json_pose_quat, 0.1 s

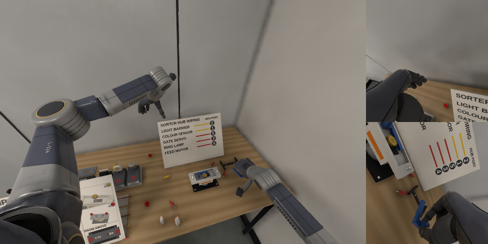R 573 -206 113, 30 -35 -88, 77 63 1, 0, tips 15 35 124, 16 55 126, 7 45 63, -10 42 56, -22 42 50. L 636 285 383, 13 -8 -99, -36 -93 3, 96, tips 15 12 123, 21 -106 124, 4 -106 125, -13 -107 122, -28 -104 102. Base. Camera 119 19 755, 77 18 -61, 22 -98 0
{"right": {"position": [0.573, -0.206, 0.113], "rotation": [0.220, 0.417, 0.876, -0.097], "gripper": 0.000, "thumb": [0.015, 0.035, 0.124], "index": [0.016, 0.055, 0.126], "middle": [0.007, 0.045, 0.063], "ring": [-0.010, 0.042, 0.056], "little": [-0.022, 0.042, 0.050]}, "left": {"position": [0.636, 0.285, 0.383], "rotation": [0.029, 0.980, -0.182, 0.073], "gripper": 0.096, "thumb": [0.015, 0.012, 0.123], "index": [0.021, -0.106, 0.124], "middle": [0.004, -0.106, 0.125], "ring": [-0.013, -0.107, 0.122], "little": [-0.028, -0.104, 0.102]}, "base": [0.000, 0.000, 0.000]}

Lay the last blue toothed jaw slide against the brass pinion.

{"right": {"position": [0.569, -0.178, 0.124], "rotation": [0.242, 0.311, 0.916, -0.072], "thumb": [0.017, 0.046, 0.121], "index": [0.018, 0.044, 0.122], "ring": [-0.011, 0.043, 0.056]}, "left": {"position": [0.636, 0.284, 0.383]}}
